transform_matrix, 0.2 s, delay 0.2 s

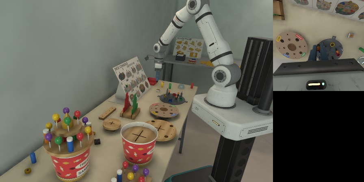R 219 -461 183, 1 0 -100, -44 -90 -1, 11. Base. Camera 830 741 642, -33 -86 -39, -94 34 4
matrix: 0.898 -0.440 0.008 0.219 -0.440 -0.898 0.003 -0.461 0.006 -0.006 -1.000 0.183; gripper: 0.011
base: 0.000 0.000 0.000

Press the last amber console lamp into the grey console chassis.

matrix: 0.898 -0.440 0.002 0.137 -0.440 -0.898 0.002 -0.459 0.001 -0.002 -1.000 0.117; gripper: 0.000
